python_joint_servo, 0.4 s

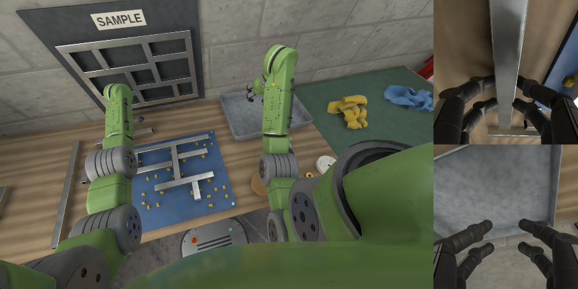R joints 15 -5 74 63 131 132 42, 585 -334 177, 44 -13 -89, 27 96 0, 35, tips 18 -25 146, 18 26 146, -18 25 146, -18 -25 146. L joints 2 32 44 18 15 -115 37, 645 318 21, -2 39 -92, -100 -5 0, 19, tips 18 17 146, 18 -18 146, -18 -18 146, -18 17 146. Torso joints 662. Base. Camera 101 -17 665, 50 -13 -85, -25 -97 0
right.servo_j([0.263, -0.090, 1.294, 1.099, 2.285, 2.311, 0.734])
right.gripper.move(0.035)
right.move_thumb(0.018, -0.025, 0.146)
right.move_index(0.018, 0.026, 0.146)
right.move_middle(-0.018, 0.025, 0.146)
right.move_ring(-0.018, -0.025, 0.146)
left.servo_j([0.039, 0.554, 0.764, 0.321, 0.261, -2.004, 0.646])
left.gripper.move(0.019)
left.move_thumb(0.018, 0.017, 0.146)
left.move_index(0.018, -0.018, 0.146)
left.move_middle(-0.018, -0.018, 0.146)
left.move_ring(-0.018, 0.017, 0.146)
torso.move(0.662)
base.move(0.000, 0.000, 0.000)

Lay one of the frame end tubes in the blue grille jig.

right.servo_j([0.264, -0.092, 1.296, 1.101, 2.286, 2.312, 0.733])
right.gripper.move(0.034)
right.move_index(0.018, 0.025, 0.146)
right.move_middle(-0.018, 0.026, 0.146)
left.servo_j([-0.008, 0.400, 1.022, 0.354, 0.354, -2.177, 0.664])
left.gripper.move(0.005)
left.move_thumb(0.018, 0.000, 0.139)
left.move_index(0.018, 0.005, 0.135)
left.move_middle(-0.018, 0.008, 0.134)
left.move_ring(-0.018, -0.007, 0.135)
